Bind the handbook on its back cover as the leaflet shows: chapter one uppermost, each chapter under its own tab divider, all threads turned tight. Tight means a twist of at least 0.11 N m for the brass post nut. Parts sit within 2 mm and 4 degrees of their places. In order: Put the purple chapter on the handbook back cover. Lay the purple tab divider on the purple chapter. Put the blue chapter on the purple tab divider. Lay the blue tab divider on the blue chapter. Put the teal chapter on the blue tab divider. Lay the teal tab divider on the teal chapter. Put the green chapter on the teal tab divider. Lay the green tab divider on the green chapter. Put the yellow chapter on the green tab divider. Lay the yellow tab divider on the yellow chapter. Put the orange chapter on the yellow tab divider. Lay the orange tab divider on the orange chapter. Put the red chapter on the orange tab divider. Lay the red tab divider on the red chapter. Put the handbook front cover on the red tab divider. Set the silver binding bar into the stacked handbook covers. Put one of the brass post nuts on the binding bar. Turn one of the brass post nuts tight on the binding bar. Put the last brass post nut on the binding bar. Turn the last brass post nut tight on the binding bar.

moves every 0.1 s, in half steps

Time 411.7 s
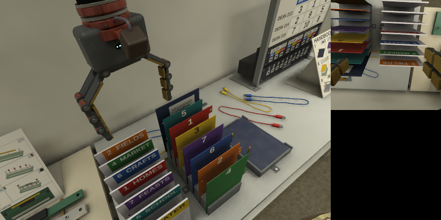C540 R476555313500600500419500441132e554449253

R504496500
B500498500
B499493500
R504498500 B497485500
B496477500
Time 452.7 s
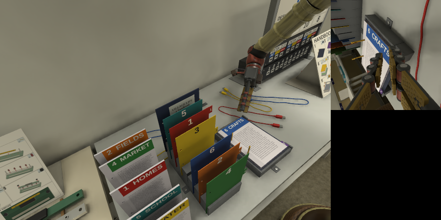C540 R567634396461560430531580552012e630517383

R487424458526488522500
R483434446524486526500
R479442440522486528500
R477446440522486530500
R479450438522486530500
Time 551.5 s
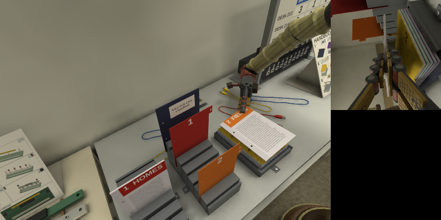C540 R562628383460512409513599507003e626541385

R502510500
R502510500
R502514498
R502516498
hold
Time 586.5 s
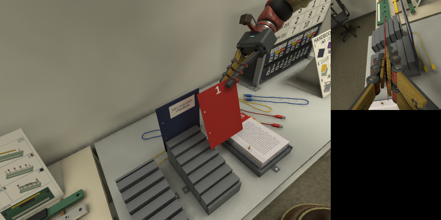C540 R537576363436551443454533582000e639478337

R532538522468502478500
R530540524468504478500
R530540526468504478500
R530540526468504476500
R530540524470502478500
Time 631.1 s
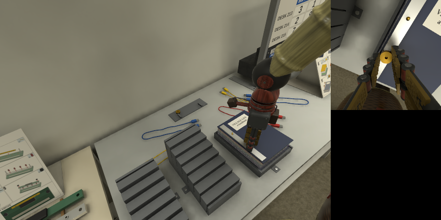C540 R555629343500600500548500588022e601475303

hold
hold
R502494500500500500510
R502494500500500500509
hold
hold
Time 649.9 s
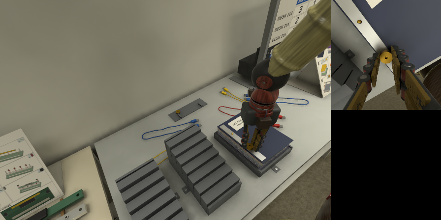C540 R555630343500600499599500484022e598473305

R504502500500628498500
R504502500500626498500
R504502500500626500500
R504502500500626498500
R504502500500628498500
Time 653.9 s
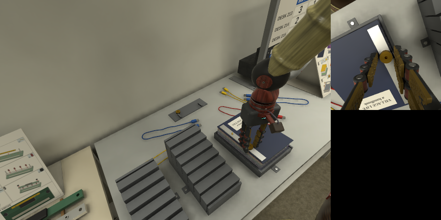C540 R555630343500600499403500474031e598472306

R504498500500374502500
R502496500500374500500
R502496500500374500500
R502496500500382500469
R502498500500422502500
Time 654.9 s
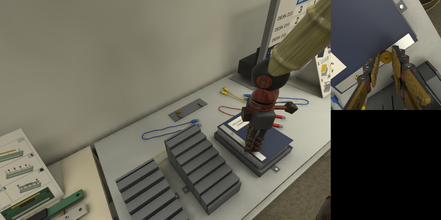C540 R555630343500600499492499400023e598473306

hold
hold
hold
hold
hold
R502498500500544500500
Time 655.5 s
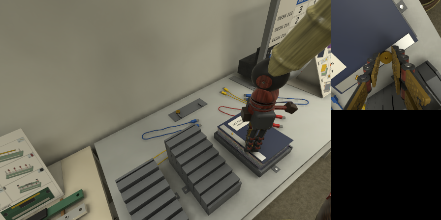C540 R555630343500600499492499400022e598473306

R502498500500588500500
R502500500500610500500
R502500500500612500500
R502502500500612500500
R502502500500614500500
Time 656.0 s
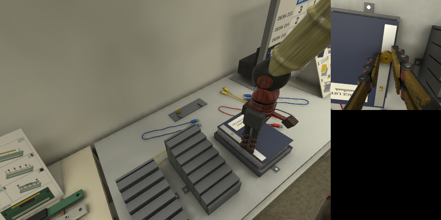C540 R555630343500600499418499442022e598473306

R502502500500614500500
R502502500500612498500
R502502500500612498500
R502502500500612500500
R502502500502614500500
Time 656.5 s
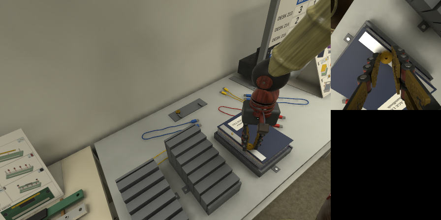C540 R555630343500600499407500536022e597473306

R502502500502614500500
R504502500500614500500
R502500500500610500500
R502500500500586500500
R504498500500558500500
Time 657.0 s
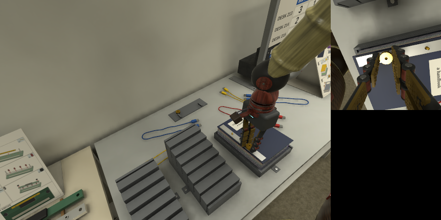C540 R555631342500600499471501596022e597473306

R506498500500530500500
R506498500
hold
hold
R506498500500502500517
hold
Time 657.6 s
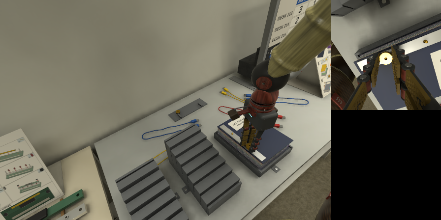C540 R554631343500600499483501599022e597473306

hold
hold
hold
hold
hold
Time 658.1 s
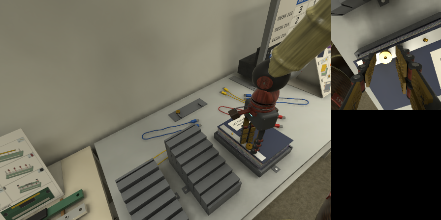C540 R555631343500600499484501599039e597473307

hold
R502488500
R502470500500496500500
R494456510502482500500
R482454524500458500500
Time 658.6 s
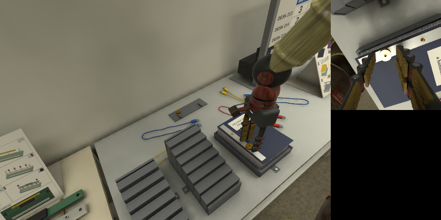C540 R554626343500600500479500598039e599470304

R469464540500436500500
R461478553500420500500
R457488559500412500500
R455492559500408502500
R457496557500406502500
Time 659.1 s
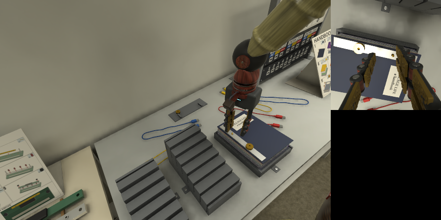C540 R544621356500600499422501563039e595472310

R457498557500406502500
R457498557502408502500
R457500559502408502500
R457502557502406502500
R457502559500406502500
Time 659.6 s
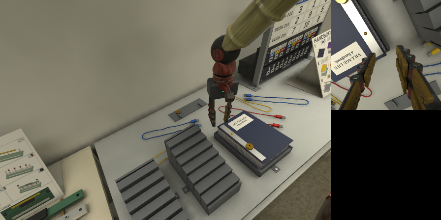C540 R532622371500600499401499485039e587479319

R457502557502408502500
R457500559502408502500
R457502557502408502500
R457502557502406500500
R457504557502406502500
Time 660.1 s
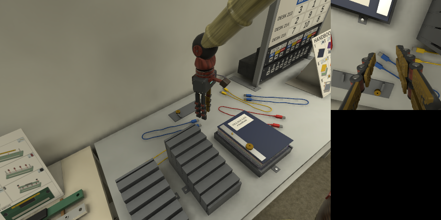C540 R520623386500600499443499418039e580488328

R455504557502406502500
R457504559502408502500
R457502559502408502500
R457504557502408502500
R455506557502408502500
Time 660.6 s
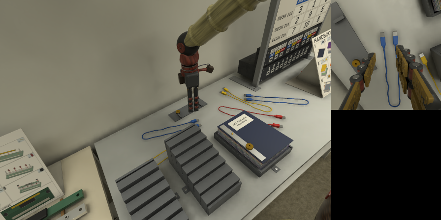C540 R509625401500600499521499402039e572500337

R455508557502406502500
R457508557502406502500
R459512555502412502500
R463516549502420502500
R469520540502432502500
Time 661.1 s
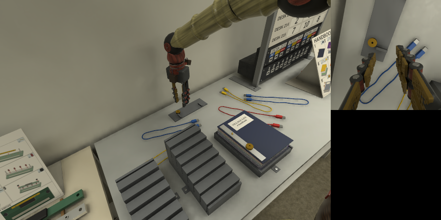C540 R497629415500600499584499446039e565517346

R474524534502442502500
R482528526502456502500
R492532516502474502500
R498524506502488502500
R502510500
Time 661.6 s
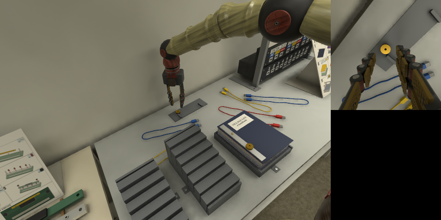C540 R492637421500600500597500477039e562529350

hold
hold
R504496500500500500500
R502500500
R502516500
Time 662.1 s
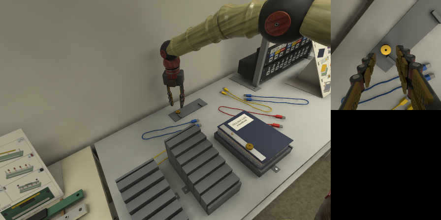C540 R492637421500600500597500478039e562529350

R502532498
R504538496
R504532498
R504524498500500502500
R504520498
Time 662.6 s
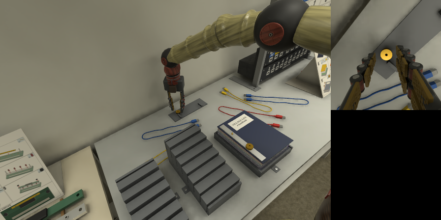C540 R492645421500600500597500478039e561534351

R504516498
R504512498
R504506498
hold
hold
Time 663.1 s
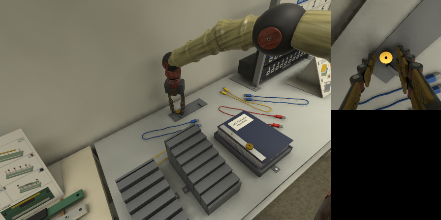C540 R492649421499600500597501478039e560537351

R504496500500500500460
hold
hold
hold
hold
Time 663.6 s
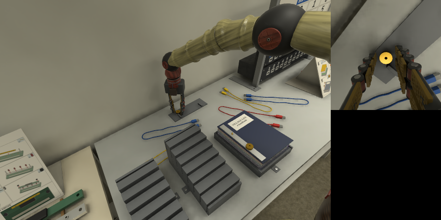C540 R492649421500600500597500478033e560537351

hold
hold
hold
hold
hold
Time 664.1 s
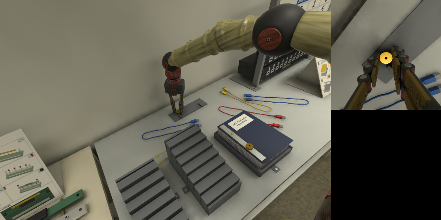C540 R492649421500600500597500478022e560537351

hold
hold
R504476498
R506458494500498500500
R520444480500492500500
R541450459500486500500
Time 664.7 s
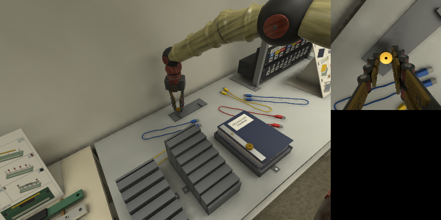C540 R494642418499600500598500481022e562530350

R559452443500480500500
R571456431498474500500
R577464425498472498500
R579468423498472498500e534420468
R577470423498470498500
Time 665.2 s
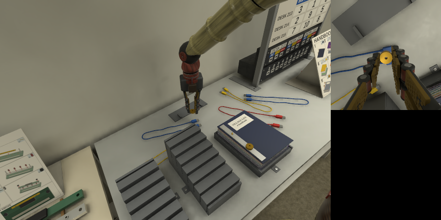C540 R512633401499600500600501504022e572504340

R577470425498470498500
R579474423498470498500
R579472423498472498500
R579470423498472498500
R579472423498470498500
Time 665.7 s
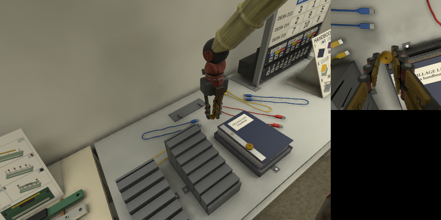C540 R531627381499600500596501529022e583485327

R575472425500470498500
R571476425500472498500
R561478431498476498500
R551482439498478498500
R535490447498482500500
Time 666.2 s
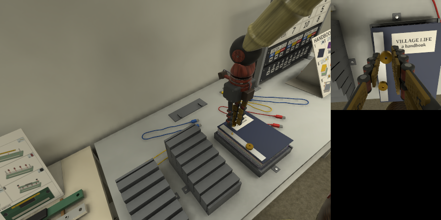C540 R547622364500600500587500550022e595474315

R521498454498486500500
R506502468
R494504480
R490506490
R494504494
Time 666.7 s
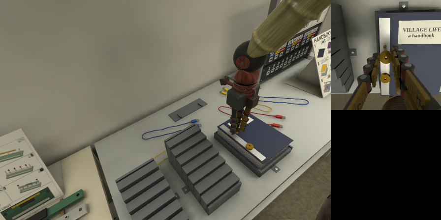C540 R546623358500600500584500554022e595473312

hold
R502496498
hold
R502496500500498500500
hold
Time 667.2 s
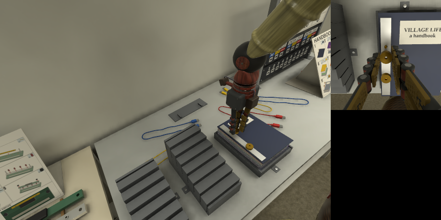C540 R546623357500600500584500554022e595473312

hold
R498500504
R496504510
R494510512
R494512512
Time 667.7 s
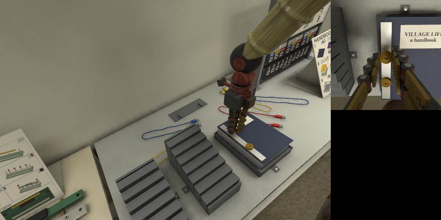C540 R545625359500600499584500554022e593474314

R498512506500500500500
R502512502
R504512498
R502510500
R502508500
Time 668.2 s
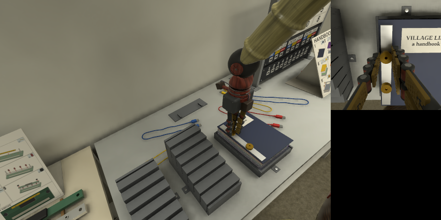C540 R544629360500600499584500554022e591477316

R502506500
hold
hold
R502504500500550500500
R504504500500600500500
